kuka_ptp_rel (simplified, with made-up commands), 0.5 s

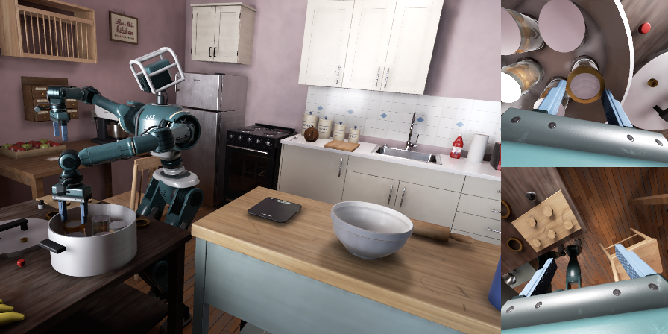R joints 129 63 -115 111 110 -95 45, 398 -299 287, -1 0 -100, 0 -100 0, 100. L joints 96 43 -109 69 -80 77 -118, 566 322 122, 0 0 -100, 61 -79 0, 61. Torso joints 401. Base. Camera 923 1426 633, -72 -64 -27, -68 73 8

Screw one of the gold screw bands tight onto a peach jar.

R: PTP_REL {A1 -0.07, A2 0.02, A3 -0.04, A4 0.05, A5 -0.07, A6 0.09, A7 0.01}
L: PTP_REL {A1 1.12, A2 -0.38, A3 -2.50, A4 -0.05, A5 1.56, A6 -1.32, A7 49.29}
L: GRIP(48.0)
